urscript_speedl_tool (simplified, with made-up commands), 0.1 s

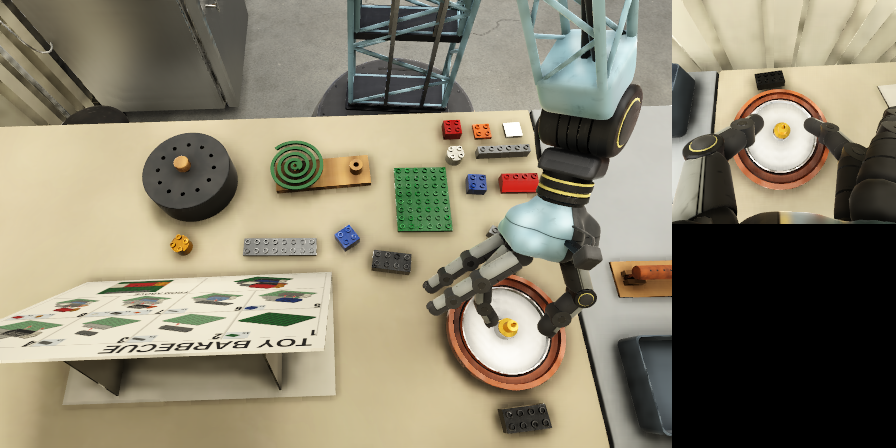R 240 585 99, -15 68 -72, -99 -4 16, 55, tips 0 -40 176, 30 125 157, 0 38 178, -30 124 158. Camera 666, -3 92 39, 100 4 0

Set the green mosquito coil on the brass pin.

speedl(in_tool([0.020, 0.113, -0.099, -0.27, -0.01, 0.26]), a=5)
rq_move(129)
set_thumb([0.000, -0.034, 0.000])
set_index([0.000, 0.000, 0.000])
set_middle([0.000, 0.033, 0.000])
set_ring([0.000, 0.000, 0.000])
